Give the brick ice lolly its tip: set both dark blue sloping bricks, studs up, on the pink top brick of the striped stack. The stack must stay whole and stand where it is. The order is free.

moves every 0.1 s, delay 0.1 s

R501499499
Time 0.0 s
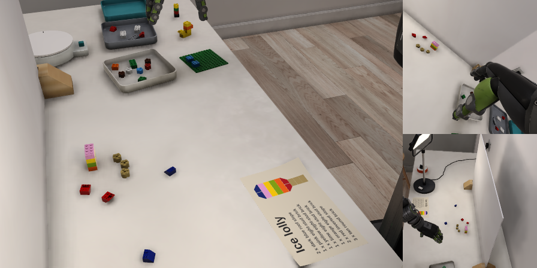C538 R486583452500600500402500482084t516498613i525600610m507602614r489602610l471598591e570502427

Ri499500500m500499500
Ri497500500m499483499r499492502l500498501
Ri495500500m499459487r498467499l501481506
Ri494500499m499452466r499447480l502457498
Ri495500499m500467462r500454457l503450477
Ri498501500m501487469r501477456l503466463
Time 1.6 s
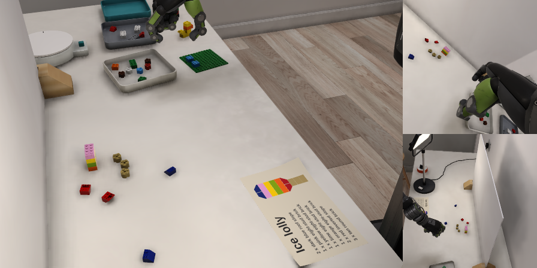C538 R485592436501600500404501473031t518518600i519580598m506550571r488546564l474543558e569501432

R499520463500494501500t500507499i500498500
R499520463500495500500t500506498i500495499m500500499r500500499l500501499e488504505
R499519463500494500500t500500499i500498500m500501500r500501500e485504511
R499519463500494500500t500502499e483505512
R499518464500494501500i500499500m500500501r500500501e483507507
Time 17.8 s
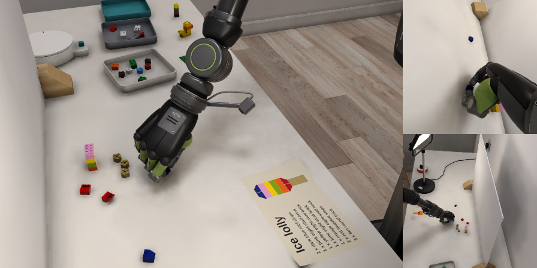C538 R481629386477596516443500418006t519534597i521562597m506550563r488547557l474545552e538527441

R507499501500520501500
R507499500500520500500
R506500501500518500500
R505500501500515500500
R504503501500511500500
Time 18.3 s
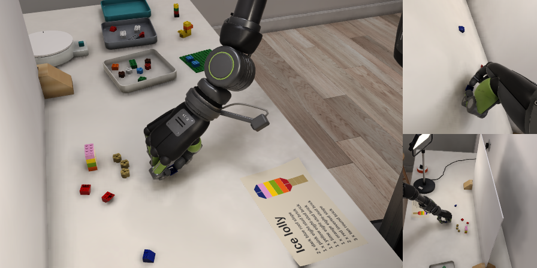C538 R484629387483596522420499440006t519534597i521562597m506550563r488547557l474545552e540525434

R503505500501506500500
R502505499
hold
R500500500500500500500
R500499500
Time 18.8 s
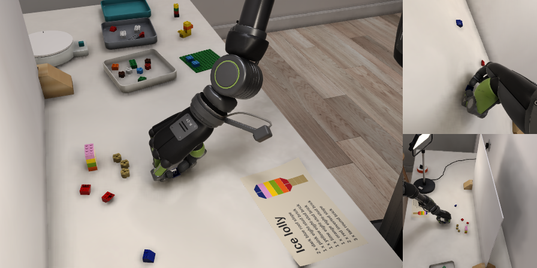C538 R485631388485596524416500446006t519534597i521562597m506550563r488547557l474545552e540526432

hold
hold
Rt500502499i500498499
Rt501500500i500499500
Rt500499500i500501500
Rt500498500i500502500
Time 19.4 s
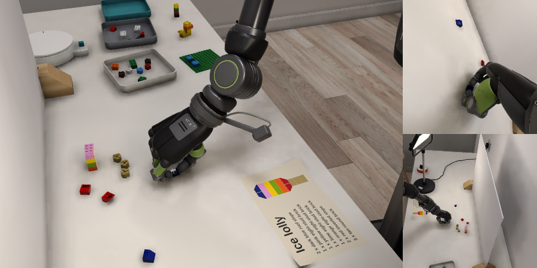C538 R485631388485596524416500446006t519534598i521562597m506550563r488547557l474545552e540526432

Rt500497500i500503500
Rt500497500i499505501m500500501r500500501l500500501
Rt500499500i499505501m500500504r500499503l500499503
Rt499501500m500500505r500498503
Rt500501500m500500505r500498503l500500503
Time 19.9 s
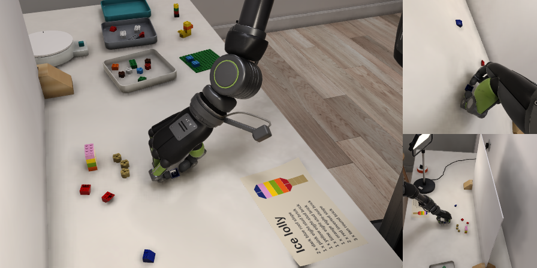C538 R485631388485596524416500446012t519531597i521568598m506549566r488547559l474544554e540526432

Rr500499503l500500502
R501499500498500499500m500500502r500500502l500500502
R501499500494500497500r500501503l500500502
R501499501490500494500
R500499501487500492500m500501501
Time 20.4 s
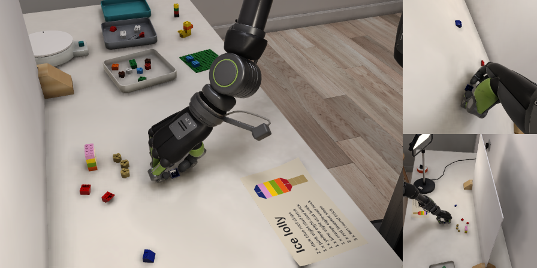C538 R485631387487597519416500446012t519532597i520569598m506549570r488546563l474544557e539526436

R500499502485500490500
R500499501484500490500
R500499501484500490500
R500499501483500490500
R500500501483500489500
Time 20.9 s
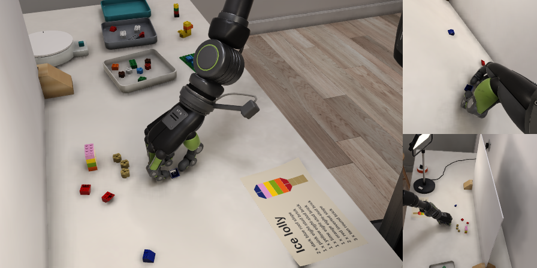C538 R485631387503600495416500446012t519532597i520569598m506550571r488546564l474544558e536529449

R500500501483500489500
R500501501484500490500
R500501501484500490500
R500501501486500491500
R500501501489500493500
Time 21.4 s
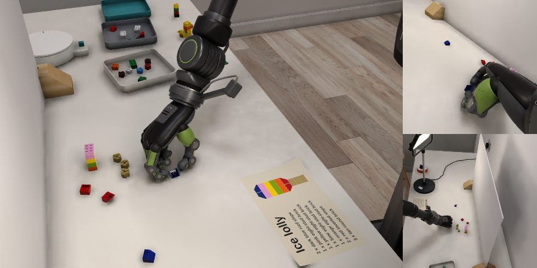C538 R485631387520593468416500446012t519532597i520569598m506550571r488546564l474544558e534536457

R500500500493500496500
hold
R501499499499500499500
hold
hold
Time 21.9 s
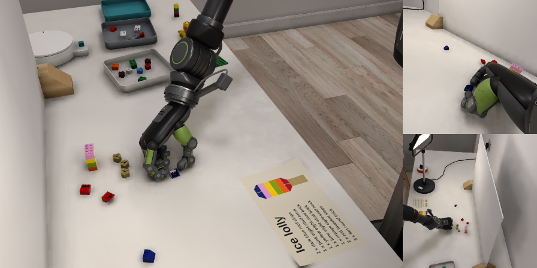C538 R485631387525588461416500446012t519532597i520569598m506550571r488546564l474544558e533538458

R500499499t500503500i501497499
R499499500t500505500i501495499
hold
Ri501495499
Rt500498500i500499500
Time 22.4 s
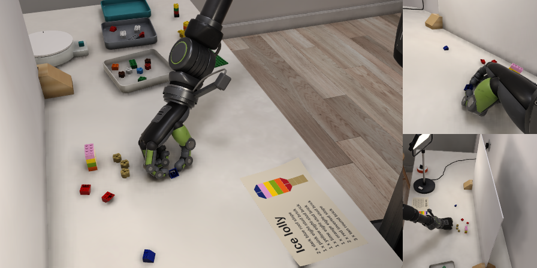C538 R485631387525588461416500446006t519535598i521565597m506550571r488546564l474544558e533538458

Rt500500498i500498499m500500499r500500499l500500499
Rt500502498i500498499m500499497r500500497l500500498
Rt500504498i500497499
Rm500500497l501500498
Rm500500497r500500498l501500498
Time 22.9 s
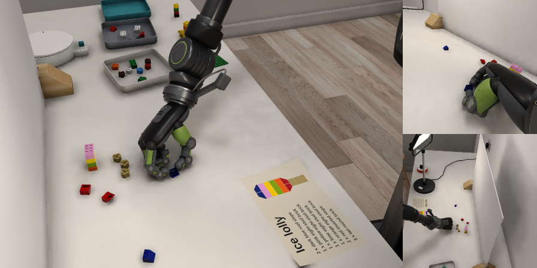C538 R485631387525588461416500446006t518535597i521564597m507550568r488546561l474544556e533538458

Rt501503499i501497499r500500498
R501497499501500501500m500500497r500500498l500500498
R501493499503500502500r500500498l500500498
R501491498507500505500
R502493498511500507500t501504498i500496498m500500498r500501498
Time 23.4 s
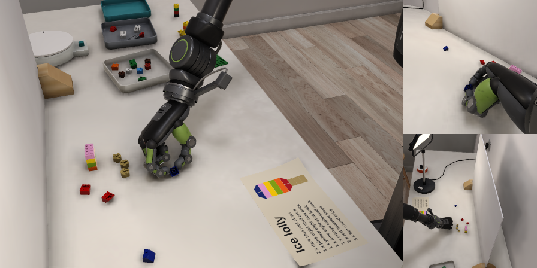C538 R484630388523590464416500446006t519535597i522563597m507550564r488546558l475544553e534535457

R502495498515499510500
R502497498517499511500
R502498498517499511500
R502498498517500511500e506487477
R502498498517500511500
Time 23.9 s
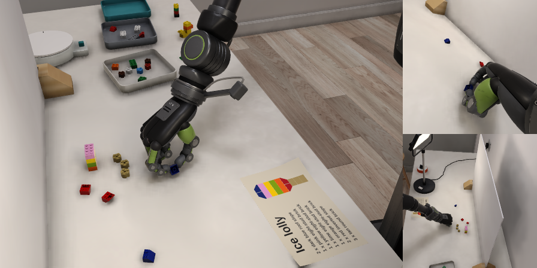C538 R484629388507599489416500445005t519535597i521563597m507550563r488547557l475544553e537528448

R502497498517500511500
R502498497517499511500
R502498497517499511500
R503499498517499511500
R502498498517500511500
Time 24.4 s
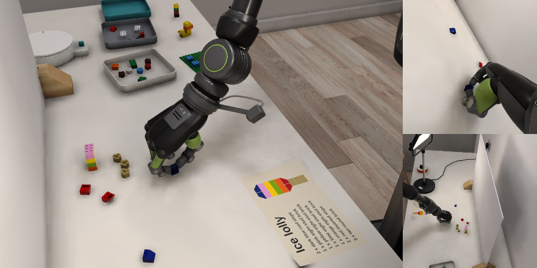C538 R485628387489598516417500445005t519535597i521563597m507550563r488547557l475544553e542523433

R502499498516500511500e510501473
R501499498516500511500e505505480
R502500498517500511500e501508486
R502500499517499511500e500510486
R502500498517499511500e499513487
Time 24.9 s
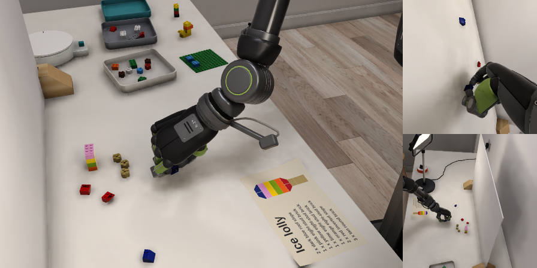C538 R485628387472587542417500444005t519535597i521563597m507550563r488547557l475544553e544525423

R501500499517499512500e499515487
R501500499516500512500e498517488
R502500499516500511500e498518488
R501501499514500510500e497518490
R501503499510499507500
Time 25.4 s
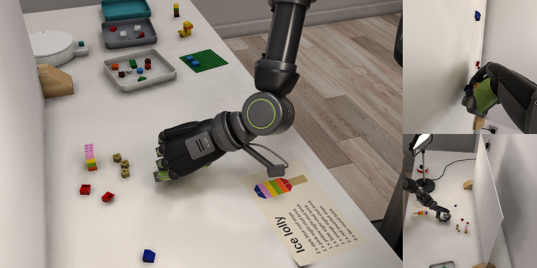C538 R485627388458566562417500444005t519535597i521563597m507550563r488547557l475544553e544533418

R501503499506500504500e497511497
R501501500503500502500
R501500500
hold
hold
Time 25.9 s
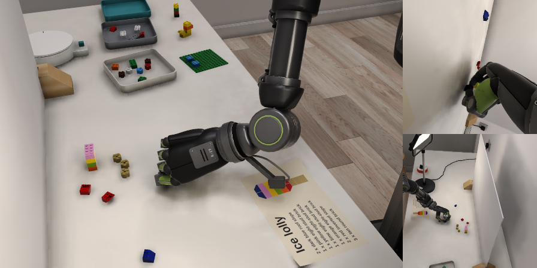C538 R485628388455561565418500443005t519535597i521563597m507550563r488547557l475544553e543536417

R501500500t500502499i500497498
R500501500t500501500i500499500e497502504
Rt500499500i500501500e496503504
R500500500t500499500
Rt500498501i500502500
R501498500499500500500t500497501i500503501
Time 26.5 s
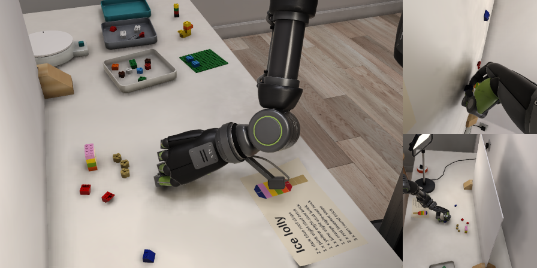C538 R484629388455561565418500443008t519534597i521565597m507550563r488547557l475544553e542536418

R501494500497500498500t500494500i499507501m500500501r500500501l500500501
R500489501494500496500t500494500i499508501m500500504r500499502l500499502e495489517
R501488501490500493500m500500505r500498503e493486525
R501491502486500491500t500498500m500500505r500498503l500500504
R502494501484500489500m500500504
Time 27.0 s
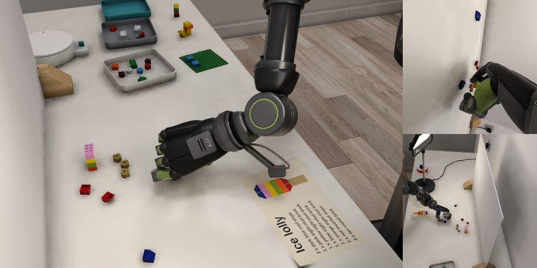C538 R485625388460572557418500443018t518527598i520573598m507550567r488545560l475543555e540532425

R501495502483500488500m500500503r500500502e497485527
R502496502482500488500
R502497503482500488500l500500501
R502498502482500488500r500501502
R501497502482500487500
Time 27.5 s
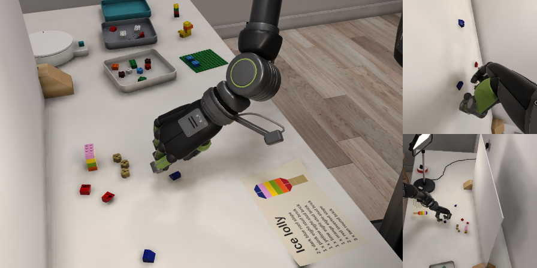C538 R486624388476591534418500443019t518527597i520573598m507550570r488545562l474544558e538527439

R501498502482500487500
R501497503483500488500
R501498502486500491500
R501498501490500493500
R502499500494500496500
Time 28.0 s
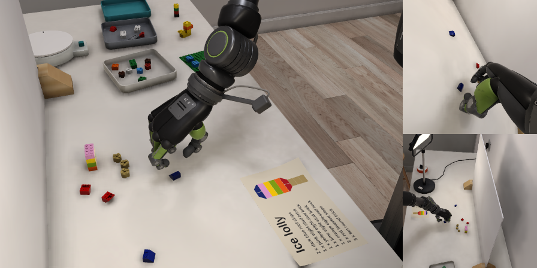C538 R486624388493599509418500443019t518527597i520573598m507550570r488546563l474544558e537527452

hold
R501500500
hold
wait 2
R499504497498501498500
R497509495496501497500
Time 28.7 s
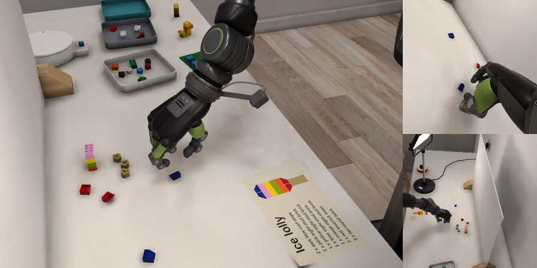C538 R486624388495600507417500444019t518527597i520573598m507550570r488546563l474544558e537528453

R496514494494502496500
R497515495495501497500
R498514497497501498500
R500511498
R501506499
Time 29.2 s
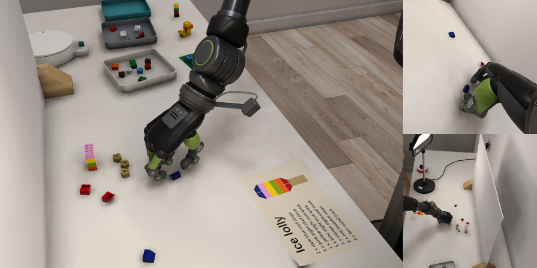C538 R485631386500600500416500445019t518527597i520573598m507550570r488546563l474544558e534534453

hold
hold
Rt500503500i500497499
R500500500t500505500i500495499
hold
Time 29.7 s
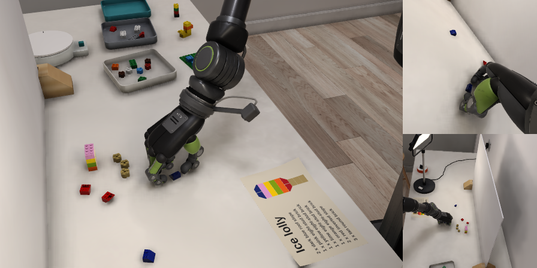C538 R485632386500600500416500445015t519529597i520571597m507550570r488546563l474544558e534534453

Ri501495500
R501499500t500502500i501495500
hold
Rt500502500i501495499
Rt500503500i501495499
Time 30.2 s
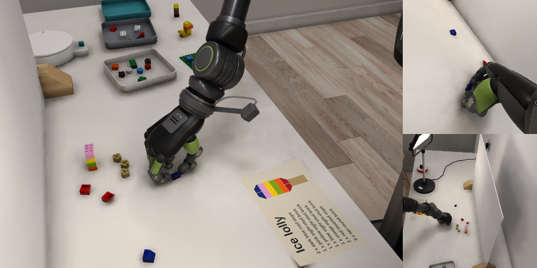C538 R485632386500600500416500445008t519533597i521564597m507550570r488546563l474544558e534534453

Rt500503500i501495499
Rt500500499i500499499
Rt500502498i500498498m500500499r500500499l500500499
Rm500500497r500500497l500500498
Rt500504498i500496499
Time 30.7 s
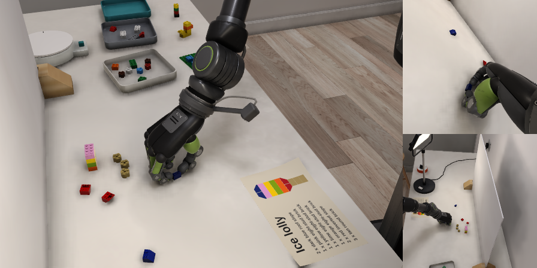C538 R485632386500600500416500445006t519534597i522563596m507550569r488546562l474544557e534534453

Rm500500497l500500498
Rm500500497r500500498l501500498
Ri501496498r500500498
Rt501504499m500500497r500500498l500500498
R501496500
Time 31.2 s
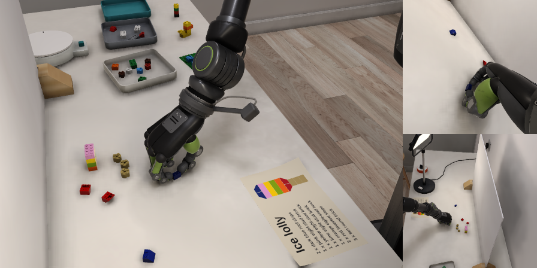C538 R485632386500600500416500445006t518534597i522562597m507550565r488546559l475544554e534534453

R501489499m500500498r500500498
R500481499
R500474500e507484504
R492472503500502501500e507485503
R480474507499506501500e506489502
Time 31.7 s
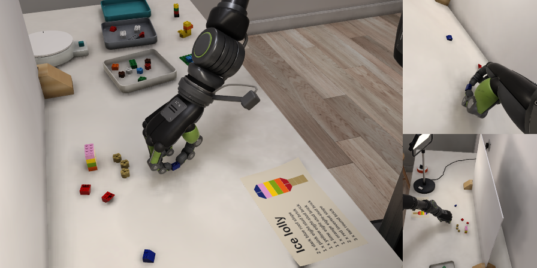C538 R484623387500600500416500446006t519534597i522562597m507550563r488546557l474544553e536529454

R466479511499510501500e502496498
R456486514500513501500e497506497
R450491517500515501500
R448494518500516501500
R450493517499515502500
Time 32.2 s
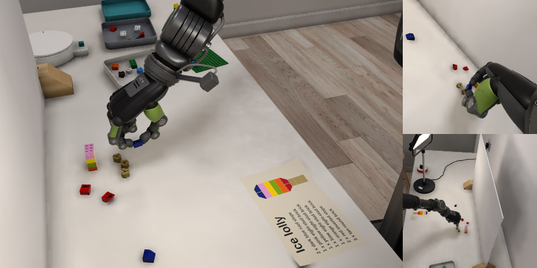C538 R464617394499600500407499464006t519534597i522562597m507550563r488546557l474544553e535532453

R455493515499513502500
R464496512500511502500
R476502507500507501500
R488505503500504501500
hold
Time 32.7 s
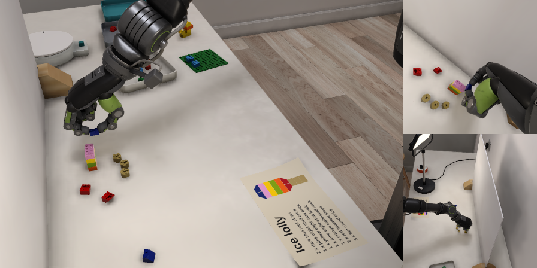C538 R448617399497600499402497479006t519534597i522562597m507550563r488546557l474544553e532541449

hold
hold
hold
hold
R497503495500501502500
R493507491500502502500
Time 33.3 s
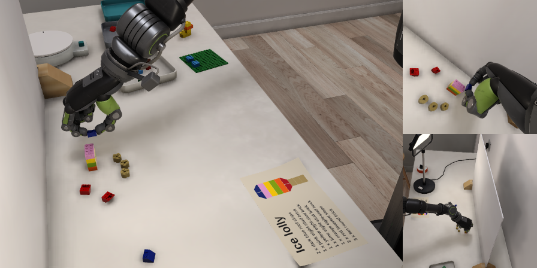C538 R448617399497600499402496480006t519534597i522562597m507550563r488546557l474544553e532541448

R494511491
R497510495
R500506499
hold
hold
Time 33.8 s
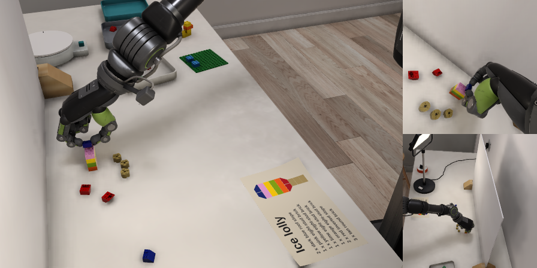C538 R446621396495600499402495481006t519534597i522562597m507550563r488546557l474544553e531545445

R501501500
R502502501
R502502501
R502500500
R502500499
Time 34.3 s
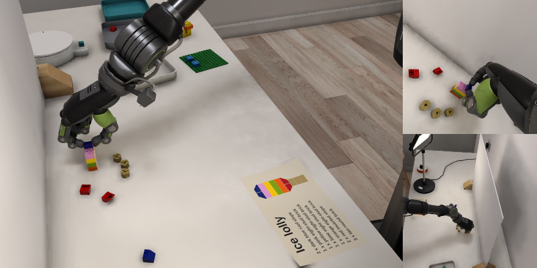C538 R446622397495600499402495481006t519534597i522562597m507550563r488546557l474544553e531545445

R502500498
hold
R502500499
hold
R501500500
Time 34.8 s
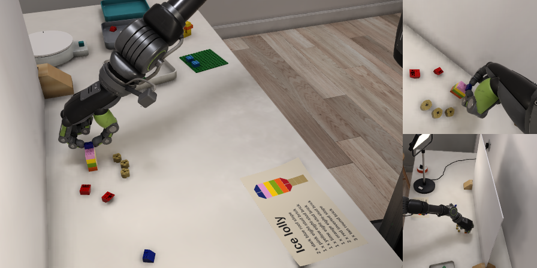C538 R446622396495600499402495481006t519534597i522562597m507550563r488546557l474544553e531545445

hold
R500501500
hold
hold
hold
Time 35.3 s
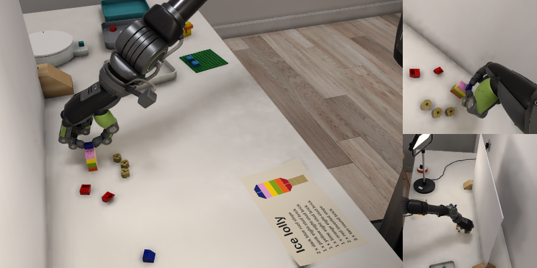C538 R446622397495600499402495481006t519534597i522562597m507550563r488546557l474544553e531545445

R501498499t501503499i500497499r500501499l500501499
Rt500501500i500499500r500501500l500500499
R501497499t500499500i500501500r500499500l500500501
Rt500498500r500499500l500499501
Rt500498500i500502500
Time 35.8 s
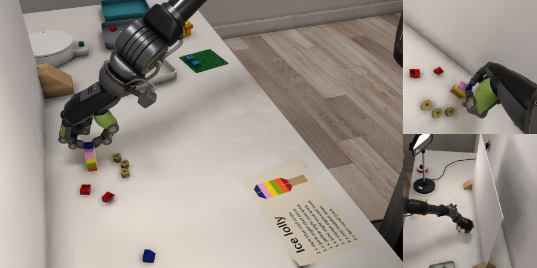C538 R446622396495600499402495481007t518533598i522563597m507550563r488546557l474544553e531545445

R501497500t500497500i500503500
R501489500t500495501i499507501m500500501r500500501
R502481498500499500500t500493501i499509501m500500504r500500502l500500502
R507477490501495500500t500496500m500500505r500501504
R514481480504490500500t500499499i499504500m500500505l500500503
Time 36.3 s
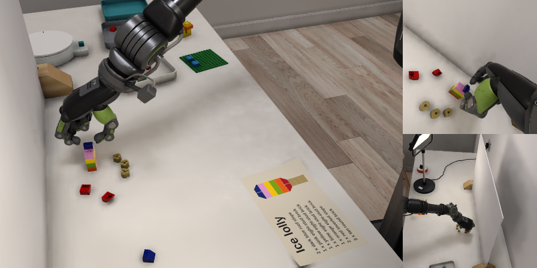C538 R446618396495600499402495481018t518526598i521571598m507550565r488546558l474543554e531542446

R519490471506485501500i499502500m500500504r500500503l500501502
R522497465507483502500r500500503l500500502
R523502463507482502500
R523502463507481502500m500500501l500500501
R523503464507481502500
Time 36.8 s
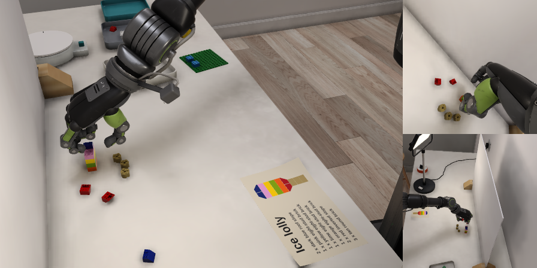C538 R455614382492599507410496456019t518527597i520574598m507550570r488546563l474543557e532540441

R523502465506482503500
R524502464506482504500
R524502464506481504500e504499482
R523502464506481504500
R523502464505482505500
